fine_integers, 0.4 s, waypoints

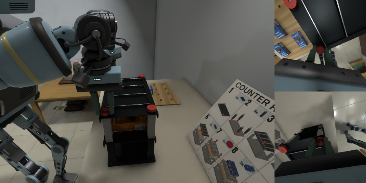R 634 -212 1062, 1 1 -100, -97 -24 -1, 27. L 571 23 1063, 0 0 -100, -43 -90 0, 26. Base. Camera 788 -532 1307, -16 86 -48, 99 17 -2
63405,-21241,106196,-24693,19275,-14,2723,57099,2269,106283,-30614,6932,-23,2619,0,0,0

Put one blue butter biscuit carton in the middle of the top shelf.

63403,-21232,106488,-24694,19280,-12,3502,57099,2266,106378,-30610,6931,-25,4119,12,31,4
